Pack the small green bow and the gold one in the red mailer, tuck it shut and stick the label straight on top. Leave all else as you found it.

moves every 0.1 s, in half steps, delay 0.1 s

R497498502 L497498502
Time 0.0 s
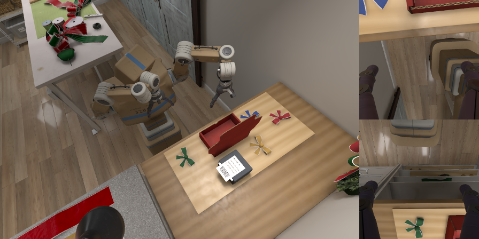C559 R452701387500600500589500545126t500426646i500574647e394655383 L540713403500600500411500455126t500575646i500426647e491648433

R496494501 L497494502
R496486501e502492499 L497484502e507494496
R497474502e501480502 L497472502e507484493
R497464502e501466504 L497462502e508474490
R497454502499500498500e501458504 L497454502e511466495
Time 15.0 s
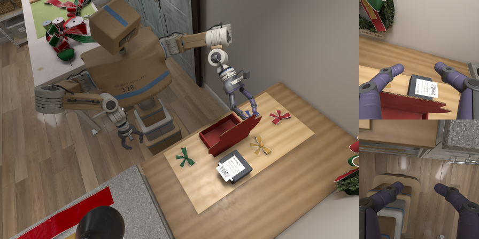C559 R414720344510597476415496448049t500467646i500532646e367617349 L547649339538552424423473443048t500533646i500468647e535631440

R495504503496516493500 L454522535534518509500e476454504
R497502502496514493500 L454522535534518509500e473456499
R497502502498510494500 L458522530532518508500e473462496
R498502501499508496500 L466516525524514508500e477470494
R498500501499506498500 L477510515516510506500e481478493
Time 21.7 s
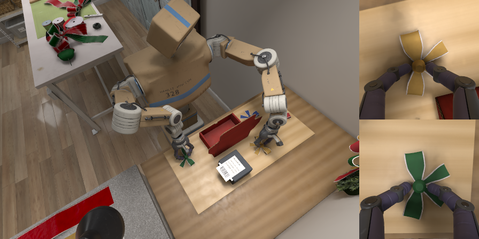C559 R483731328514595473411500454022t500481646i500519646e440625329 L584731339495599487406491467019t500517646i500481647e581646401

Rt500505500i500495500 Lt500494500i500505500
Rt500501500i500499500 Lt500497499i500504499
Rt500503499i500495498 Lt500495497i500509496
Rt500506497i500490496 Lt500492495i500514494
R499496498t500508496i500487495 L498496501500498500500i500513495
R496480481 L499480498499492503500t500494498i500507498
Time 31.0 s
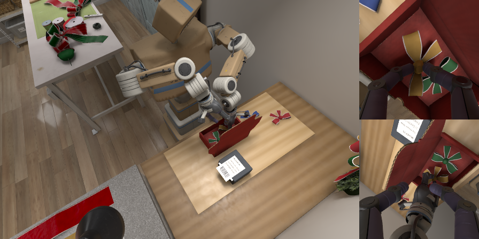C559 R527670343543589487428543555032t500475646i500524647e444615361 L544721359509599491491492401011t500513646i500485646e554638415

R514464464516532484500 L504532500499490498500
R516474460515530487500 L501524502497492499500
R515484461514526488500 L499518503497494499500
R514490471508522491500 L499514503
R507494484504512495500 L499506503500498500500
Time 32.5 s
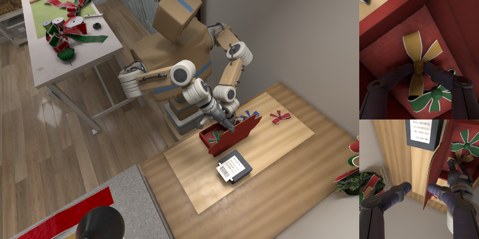C559 R532663332552585486454541579022t500481646i500520647e446617360 L545729358510599491499491400015t500515646i500484646e553643414

Rt500506498i500491497
Rt500502499i500497499
Rt500504499i500494498
Rt500499501i500501501
Rt500502500i500496499 L500496504
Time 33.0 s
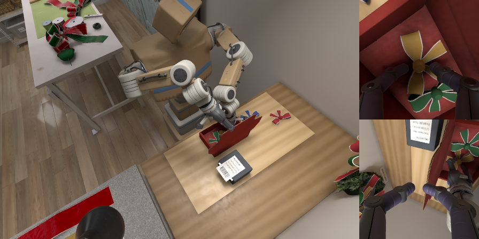C559 R532663332552585486454541579009t500486644i500512645e446617360 L545729358510599491499491400033t500525646i500475646e553643414

R508500509t500497501i500504502 L500482504497496502500
R524504521 L500460507491490505500
R536510530t500497501 L508442518489482509500
R539514531501500502500 L524438537488478511500
R527520523 L540442558487474514500e600458558
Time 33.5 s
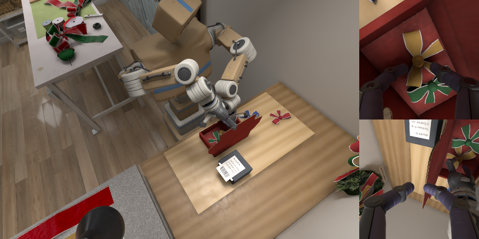C559 R537664335551585486454541579015t500484646i500515646e452618363 L545721360507599486508486401033t500525646i500475646e564636419

R515526514 L553448576488472516500e612464574
R504528507 L550460575488472516500e604478576
R497528502 L541476559490474515500
R494524501 L524492537490476515500
L509502516491474517500
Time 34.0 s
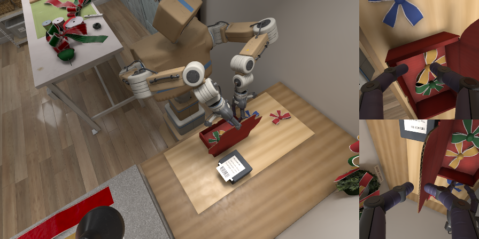C559 R540671337551585486454540579016t500483646i500516646e452622360 L557712375499597476533477408033t500525646i500475646e588631436

L500506504492476514500
L499510503494482510500
L498514504496490505500
L497510502
L497508502
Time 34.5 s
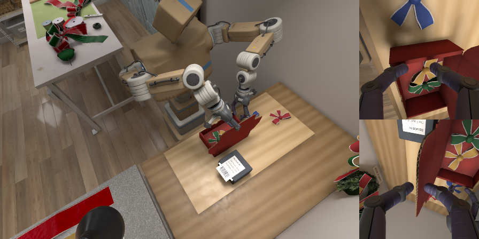C559 R540672337551585486454540579016t500483646i500516646e452622360 L557714376495595469549476416033t500525646i500475646e592635439

hold
hold
hold
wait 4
R494498501t500505500i500495500 L498500501
R494500501499500498500 L498502501
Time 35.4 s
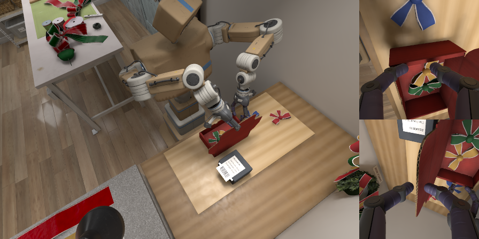C559 R539672337551585486454540579014t500484646i500515647e451622360 L557715376495595469549476416033t500525646i500475646e592636439

Rt500505500i500495500 Li500500501
R497500502499500498500t500505500i500495500
R497498502496500498500t500505500i500495500
R497498502495500496500t500505500i500495500
R497500502494500497500t500504498i500493497
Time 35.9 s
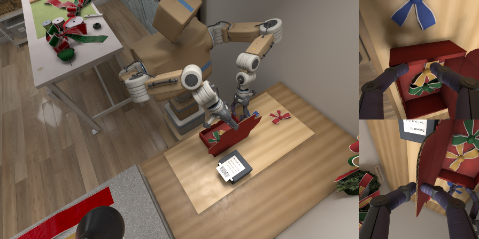C559 R539673337553583484455543578002t500491647i500509647e449622358 L557715376494595470549476416032t500525646i500476646e592636439

R496502505491500496500t500513493i500479489 Li500499501
R493504511486500492500t500522487i500468479e475500489
R488504519481500488500t500524485i500466477e465502483
R485508522475500484500t500524485
R484512521469500483500t500524486
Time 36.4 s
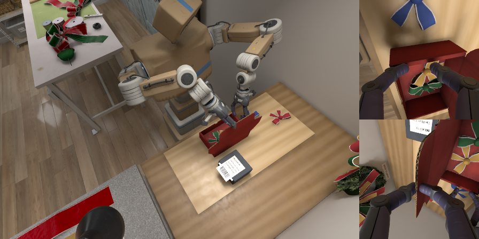C559 R538673340559576473459557571000t500492645i500507646e443623355 L557715376495595470549476416032t500525646i500476646e592636439

R486518520467500482500 Li500498501
R487524517467500482500 Li500498502
R488530516467500482500
R487536514467500482500 Li500497502
R490542510469500483500i500469480
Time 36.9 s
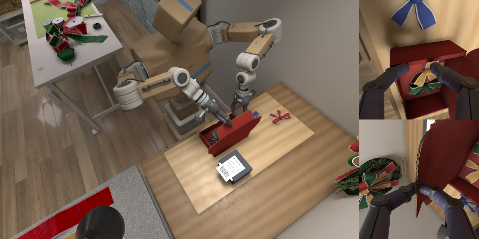C559 R535677344570554454471581551000t500492645i500505645e440625352 L557715376495595469548476416031t500525646i500477647e592636439

R492544507473500485500
R495542503477502488500 Li500496501
R497536502481502490500
R497524502t500522488i500467478 Li500496501
R496512500497500499500
